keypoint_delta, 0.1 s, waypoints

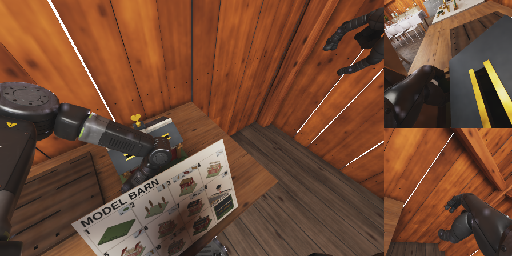R 341 139 353, -12 86 49, -20 -50 84, 51, tips 15 14 124, 24 80 125, 6 80 125, -10 40 66, -22 39 60. L -213 565 212, -20 97 15, 61 0 79, 16, tips 15 -35 126, 22 -67 125, 3 -64 123, -10 -40 66, -22 -39 60. Base. Head -4 46. Camera 1430, 0 73 68, 100 0 0

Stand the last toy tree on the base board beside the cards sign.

R499499500501503495501500503t500500500i500500500m500500500r500500499l500501499 L499510500493500489511500511t500484495i499508498m501506498r500500500l500500500 B500500500 E498500
